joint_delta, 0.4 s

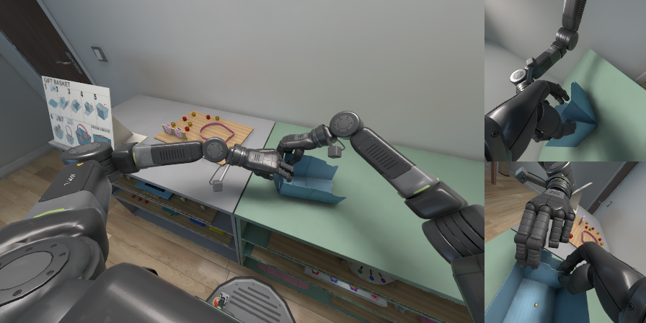R joints 74 18 -66 74 101 -68 -41, 505 49 85, -8 18 -98, 2 98 17, 0, tips 15 35 123, 23 46 124, 6 49 123, -10 43 56, -22 42 51. L joints 68 56 -77 117 109 -23 -58, 432 47 96, 36 -48 -80, 3 86 -50, 47, tips 15 -16 124, 24 -78 125, 7 -78 125, -10 -41 65, -21 -39 60. Torso joints 280. Base. Head 22 44. Camera 94 32 510, 63 27 -73, 37 -93 -2

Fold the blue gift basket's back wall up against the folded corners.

R499500500501499501500500t505521492i496487493m499489493r500500500l500500500 L647454387555100397937462t502476495i499512498m499511497r500500496l501500497 B500500500
